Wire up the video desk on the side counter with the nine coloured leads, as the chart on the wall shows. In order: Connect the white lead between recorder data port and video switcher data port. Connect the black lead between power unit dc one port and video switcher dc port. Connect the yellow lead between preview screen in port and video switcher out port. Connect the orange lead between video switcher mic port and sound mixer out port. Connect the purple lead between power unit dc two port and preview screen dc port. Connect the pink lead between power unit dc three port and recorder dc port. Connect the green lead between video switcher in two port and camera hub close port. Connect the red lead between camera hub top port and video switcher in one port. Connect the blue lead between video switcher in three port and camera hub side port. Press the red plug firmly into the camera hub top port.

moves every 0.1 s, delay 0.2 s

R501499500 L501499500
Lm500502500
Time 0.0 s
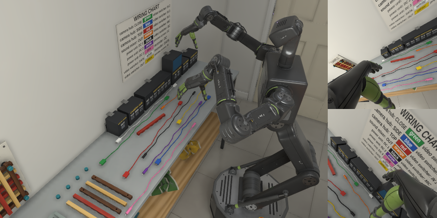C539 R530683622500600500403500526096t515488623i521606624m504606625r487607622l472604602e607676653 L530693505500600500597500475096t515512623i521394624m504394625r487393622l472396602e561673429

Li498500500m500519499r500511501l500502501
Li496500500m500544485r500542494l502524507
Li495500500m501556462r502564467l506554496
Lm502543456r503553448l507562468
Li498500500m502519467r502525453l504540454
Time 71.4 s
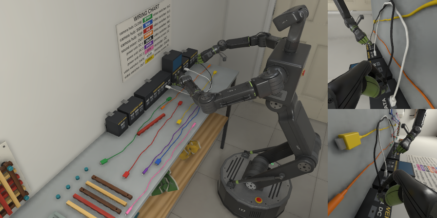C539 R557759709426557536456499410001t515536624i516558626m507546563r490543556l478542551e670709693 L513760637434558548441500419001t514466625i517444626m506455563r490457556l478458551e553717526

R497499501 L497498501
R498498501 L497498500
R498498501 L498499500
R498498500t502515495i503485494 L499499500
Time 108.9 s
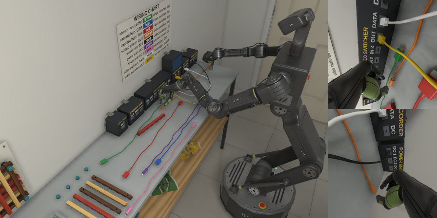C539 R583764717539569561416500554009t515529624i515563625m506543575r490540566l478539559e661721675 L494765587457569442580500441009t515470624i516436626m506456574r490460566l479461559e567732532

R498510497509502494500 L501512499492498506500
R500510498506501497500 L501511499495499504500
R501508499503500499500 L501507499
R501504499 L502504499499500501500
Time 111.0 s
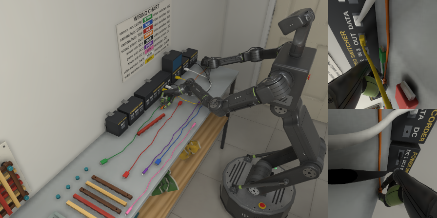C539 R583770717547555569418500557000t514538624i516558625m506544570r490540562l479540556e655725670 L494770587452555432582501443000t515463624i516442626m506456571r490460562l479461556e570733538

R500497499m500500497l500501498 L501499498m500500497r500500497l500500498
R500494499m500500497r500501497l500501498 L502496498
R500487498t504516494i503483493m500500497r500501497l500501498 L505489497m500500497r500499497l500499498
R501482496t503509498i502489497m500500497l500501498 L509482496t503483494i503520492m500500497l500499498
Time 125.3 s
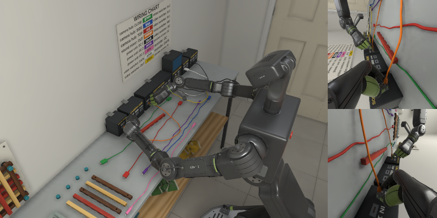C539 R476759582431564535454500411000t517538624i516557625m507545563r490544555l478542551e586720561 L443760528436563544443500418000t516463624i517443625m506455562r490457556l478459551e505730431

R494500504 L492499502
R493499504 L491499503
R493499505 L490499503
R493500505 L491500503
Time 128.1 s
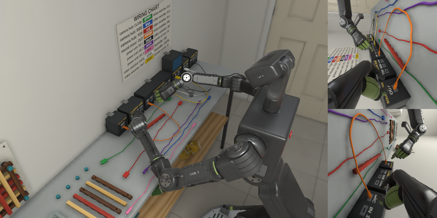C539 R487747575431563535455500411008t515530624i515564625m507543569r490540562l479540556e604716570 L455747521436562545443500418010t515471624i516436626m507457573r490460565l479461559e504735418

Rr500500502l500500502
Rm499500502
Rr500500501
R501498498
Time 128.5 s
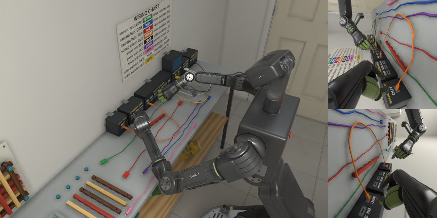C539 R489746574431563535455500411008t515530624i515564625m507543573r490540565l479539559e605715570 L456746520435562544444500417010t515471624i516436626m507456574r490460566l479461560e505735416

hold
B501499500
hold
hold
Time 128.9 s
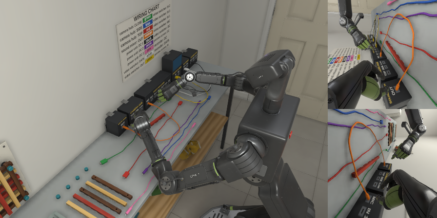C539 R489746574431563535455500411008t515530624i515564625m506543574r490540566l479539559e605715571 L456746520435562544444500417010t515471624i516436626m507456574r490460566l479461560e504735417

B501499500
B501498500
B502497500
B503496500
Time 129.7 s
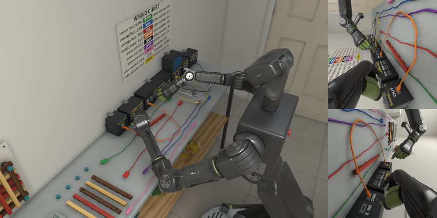C539 R488746577431563535455500411008t515530624i515564625m506543574r490540566l479539559e605715574 L456746523435562544444500417010t515471624i516436626m507456574r490460566l479461560e504735420

B505493500
B505493500
L501499499 B506493500
B507492500
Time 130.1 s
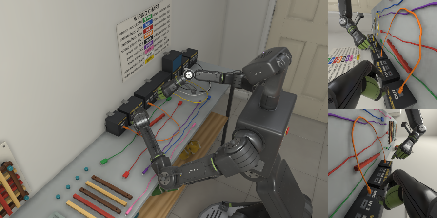C539 R488746581431563535455500411008t515530624i515564625m506543574r490540566l479539559e605715577 L456746527435562544443500418010t515471624i516436626m507456574r490460566l479461560e504735423

B507492500
B506492499
B506492499
B507492500
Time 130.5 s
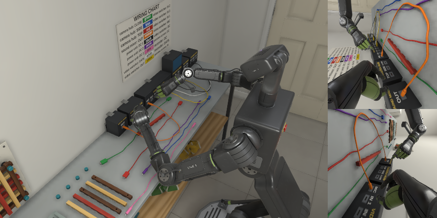C539 R488746585431563535455500411008t515530624i515564625m506543574r490540566l479539559e604715580 L455746531435562544443500418010t515471624i516436626m507456574r490460566l479461560e503735427

B507492500
B507492500
B506492500
B506493499
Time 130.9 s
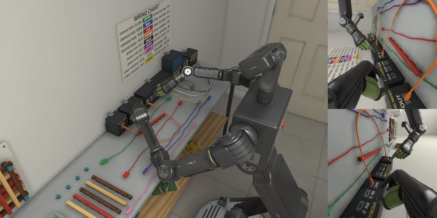C539 R487746590431563535454500411008t515530624i515564625m506543574r490540566l479539559e603715586 L454746536435562544443500418010t515471624i516436626m507456574r490460566l479461560e502735432

B506493499
B505493500
B505494500
B505495500
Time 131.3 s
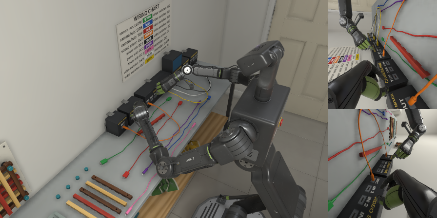C539 R487746594431563535454500411008t515530624i515564625m506543574r490540566l479539559e603715590 L454746540435562544443500418010t515471624i516436626m507456574r490460566l479461560e501735437

B504495500
B503496500
B503496500
hold
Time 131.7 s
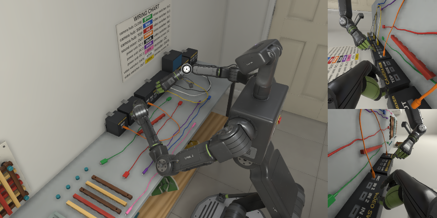C539 R486746597431563535454500411008t515530624i515564625m506543574r490540566l479539559e603715592 L453746543435562544443500418010t515471624i516436626m507456574r490460566l479461560e501735439

B501498500
hold
hold
B501499500
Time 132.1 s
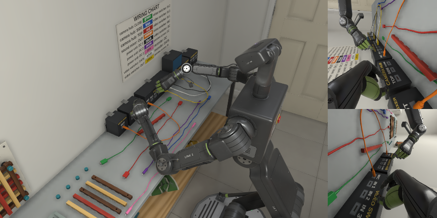C539 R486746598431563535454500411008t515530624i515564625m506543574r490540566l479539559e603715594 L453746544435562544443500418010t515471624i516436626m507456574r490460566l479461560e501735440

hold
B502498500
B502497500
B503497500
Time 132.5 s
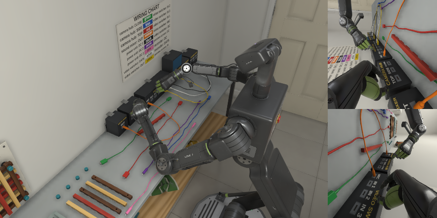C539 R486746599431563535454500411008t515530624i515564625m506543574r490540566l479539559e602715595 L453746545435562544443500418010t515471624i516436626m507456574r490460566l479461560e501735441

B503497499
B503496499
B503496500
B503497500
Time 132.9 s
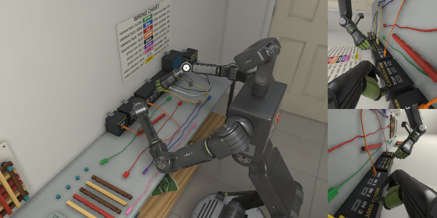C539 R486746601431563535454500411008t515530624i515564625m506543574r490540566l479539559e602715597 L453746547436562544443500418010t515471624i516436626m507456574r490460566l479461560e500735443

B503497500
B502497500
B502497500
Rt500499501
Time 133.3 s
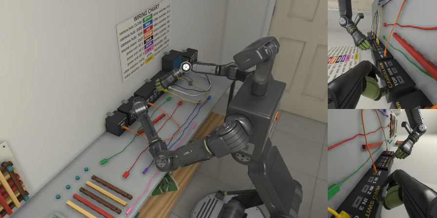C539 R486746603431563535454500411008t515531624i515564625m506543574r490540566l479539559e602715598 L453746549436562544443500418010t515471624i516436626m507456574r490460566l479461560e500735445

hold
Rt499498501
Rt499497501
hold
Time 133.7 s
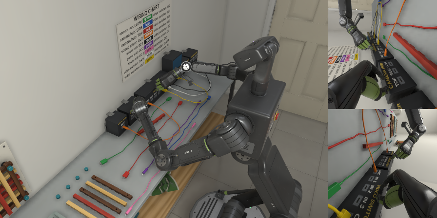C539 R486746603431563535454500411007t516531624i515564625m506543574r490540566l479539559e602715599 L453746549436562544443500418010t515471624i516436626m507456574r490460566l479461560e500735446

Rt498497500
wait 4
Rt498497501
R501498499
Rt497497501
R500499499t497497500
hold
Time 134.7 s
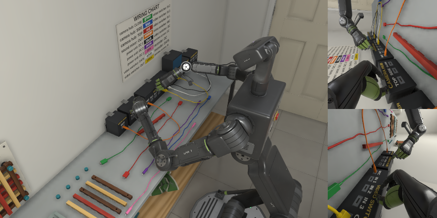C539 R486745603431563536454500411009t515529625i515564625m506543574r490540566l479539559e602715599 L453746549436562544443500418010t515471624i516436626m507456574r490460566l479461560e500735446

hold
Rt498498500
hold
Rt498499500
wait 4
R505498496 L505498495
R511497492500501500500t498500500 L510498491500499500500
R517498488499504500500t500501500 L514498484500495499500
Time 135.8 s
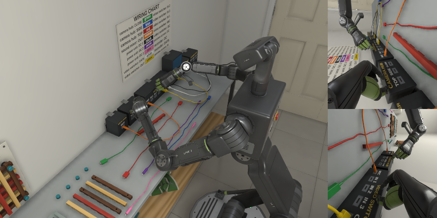C539 R486745603431563536454500411010t514528624i515564625m506543574r490540566l479539559e603715599 L453746549436562544443500418010t515471624i516436626m507456574r490460566l479461560e500735445

R521499487499508499500t502501500 L516497479501491499500
R520500486498512499500 L513499475501487498500
R517500487498514499500 L508501473501484497500
R515501488497515499500 L506501473501483497500
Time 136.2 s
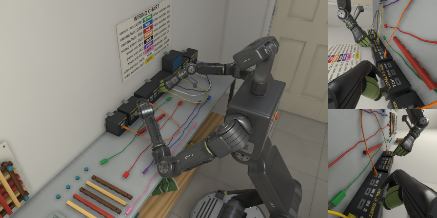C539 R494745599435564541446500416010t514529624i515564625m506543574r490540566l479539559e610714601 L459745542432563539451501413010t515471624i516436626m507456574r490460566l479461560e502739440

R514502488497516499500t500501500 L505502473500482497500
R514501489497517499500 L505501473500482497500
R515501489497517499500 L506501473501482498500
R515501489498516499500 L506501473501482498500e519514498
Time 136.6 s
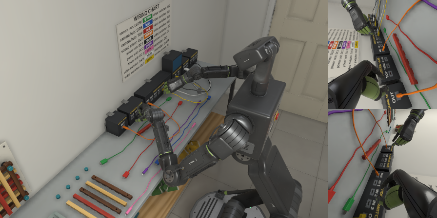C539 R501746594449567554425497433009t515529624i515564625m506543574r490540566l479539559e617716600 L461746528427566518479504402010t515471624i516436626m507456574r490460566l479461560e510747433

R515501490498516499500 L506501473500482497500e518513500
R514501490498517499500 L506501473500482497500
R514501490498517499500 L505502473500482497500
R514501490498516499500 L505502474500483497500
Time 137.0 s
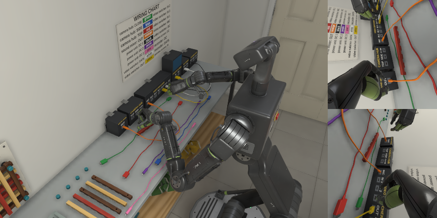C539 R508747591462570561413495452009t515530624i515564625m506543574r490540566l479539559e618721598 L463747517427569502503506400010t515471624i516436626m507456574r490460566l479461560e516752432

R514501490498516499500 L505501474500483497500
R514501490498516499500 L505501473500482498500
R515500491498517499500 L505501473500482498500
R515501490498517499500 L505501473501482497500
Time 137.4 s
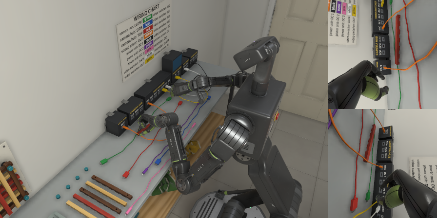C539 R515748587481573566403495478009t515530624i515564625m506543574r490540566l479539559e614729594 L466748503433572481533506406010t515471624i516436626m507456574r490460566l479461560e524756431

R514501490498516499500 L505501473501482497500
R514501491498516498500 L505501473500483497500
R514501491498516498500 L505501473500483497500
R514501491498516499500 L504501473500482497500
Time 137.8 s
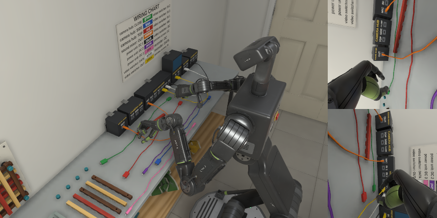C539 R523749583499576565400495504009t515530624i515564625m506543574r490540566l479539559e609734589 L468749491444575466557505418010t515471624i516436626m507456574r490460566l479461560e528758432

R515501491498516499500e485508491 L504501473500482497500
R515501492498516499500e485507490 L504502473500483497500
R514503492498516499500e487508489 L505504473500483498500
R513508491498514499500e493513485 L505509474500485498500
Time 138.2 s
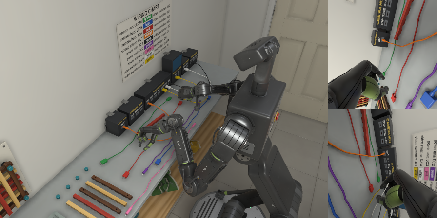C539 R529750580513578561403497525009t515530624i515564625m506543574r490540566l479539559e605738586 L470750480456577454575503434010t515471624i516436626m507456574r490460566l479461560e530759433

R512513491499511499500e502536460 L505514475500487498500
R514518492499509499500e510542452 L505518476500489498500
R515522493499509499500e513526468 L505521478500491499500
R511517496500506499500 L504517483500494499500
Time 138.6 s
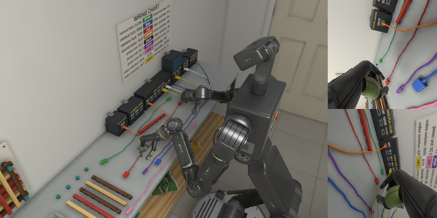C539 R535755576526580555410499544009t515530624i515564625m506543574r490540566l479539559e602746576 L472755468469579447587501451010t515471624i516436626m507456574r490460566l479461560e534761430

R507511497500504500500 L502511489500496499500
R504506498500502500500 L501505495500498500500
hold
L501499500
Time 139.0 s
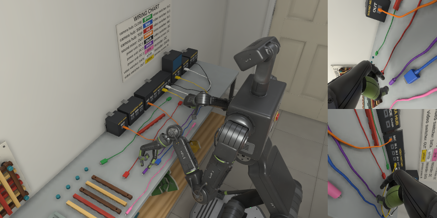C539 R539762574531580551414500552009t515530624i515564625m506543574r490540566l479539559e607754567 L474762462475580445591500459010t515471624i516436626m507456574r490460566l479461560e540762424

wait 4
R501499501
L501499501
hold
hold
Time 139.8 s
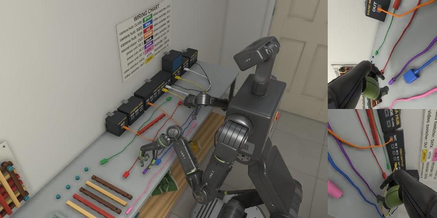C539 R539762575531580552414500551009t515530624i515564625m506543574r490540566l479539559e607754567 L474762462475579445591500459010t515471624i516436626m507456574r490460566l479461560e540762425

hold
L500501499497501501500
L500504499494503503500
L500506499491504505500
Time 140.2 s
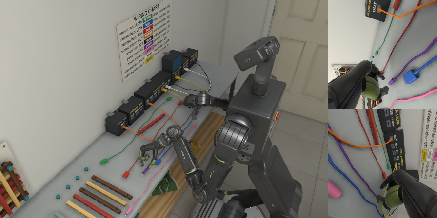C539 R539762575531580552414500551009t515530624i515564625m506543574r490540566l479539559e607754567 L474762462474578443591500459010t515471624i516436626m507456574r490460566l479461560e540762424

L499507499488505507500
L499510499487506507500
L500511500488506506500
L500512500491504505500
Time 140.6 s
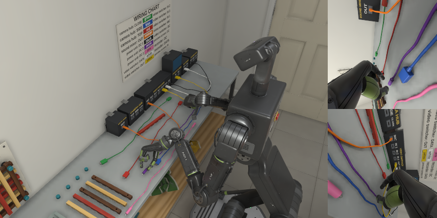C539 R539762575531580552414500551009t515530624i515564625m506543574r490540566l479539559e607754567 L473766462463565434588500452010t515471624i516436626m507456574r490460566l479461560e541762420

L501512499494503504500
L501509499
L501505500
hold
